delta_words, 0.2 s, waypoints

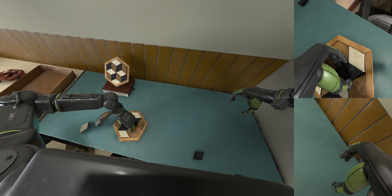R 444 409 249, 0 100 -1, -23 1 97, 61, tips 15 9 124, 24 84 126, 7 85 125, -10 40 66, -21 39 59. L -133 590 209, -25 97 8, -85 -26 46, 34, tips 15 -22 124, 24 -71 126, 7 -71 125, -10 -43 56, -22 -42 51. Base. Head 7 54. Camera 624, 0 81 58, 100 0 0

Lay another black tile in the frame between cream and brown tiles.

R right 0 tipaway 0t500500500i500500500m500500500l500500500 L down 1 away 1 close 15t501489498i499506499m500505499r500500500l500500500 E500501
